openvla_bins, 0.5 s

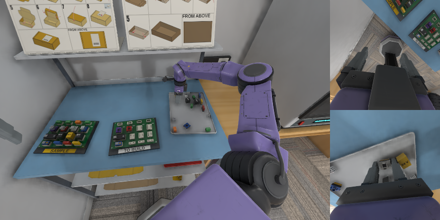R 83 -70 799, 0 67 74, 13 -74 66, 37. L -397 87 274, 0 67 74, 82 -43 39, 94. Base. Head -35 48. Camera 570, 0 -67 -74

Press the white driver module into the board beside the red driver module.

128 128 128 128 129 129 1 128 128 128 128 128 128 255 128 128 128 128 128
